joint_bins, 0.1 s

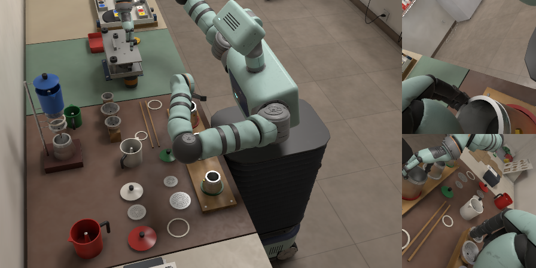R joints 109 97 -73 92 -73 106 89, 474 -329 256, 0 0 -100, 11 99 0, 59, tips 13 -10 103, 13 86 105, 5 37 63. L joints 103 36 -70 122 -101 64 159, 310 -89 95, 1 0 -100, 35 94 0, 65, tips 13 0 106, 18 -78 107, 4 -77 106. Torso joints 147. Base. Camera 655 1101 1177, -23 -67 -70, -96 28 4

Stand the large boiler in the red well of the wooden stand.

125 125 128 129 129 116 142 124 128 130 125 128 125 124 128 128 128 128 128 128 128 128 128 128 208 128 131 128 128 126 128 128 126 128 128 128 128 128
